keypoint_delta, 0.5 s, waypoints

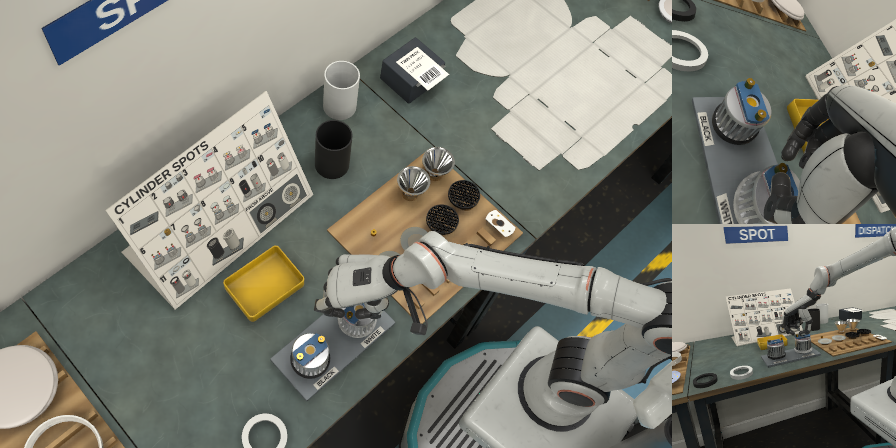R 91 1477 530, 1 100 0, -100 1 6, 7, tips 24 46 155, 25 87 157, 9 62 105, -14 57 94, -30 55 84. Base. Camera 1566, 4 89 45, 100 -4 0

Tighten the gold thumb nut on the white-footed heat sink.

R500504500491500508501500492t500500500i500500500m500500500r500500499l500500500 B500500500
